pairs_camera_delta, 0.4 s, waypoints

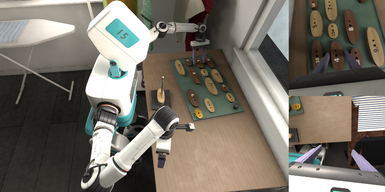R 73 222 797, 2 59 81, -13 80 -59, 128. L 424 -265 1482, 10 85 51, -98 17 -10, 63. Base. Camera 1866, -2 -59 -80

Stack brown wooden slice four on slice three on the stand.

L: position x=+0 y=+0 z=+0 grip=-25 | base forward=+0 left=+0 turn_left=+0.0
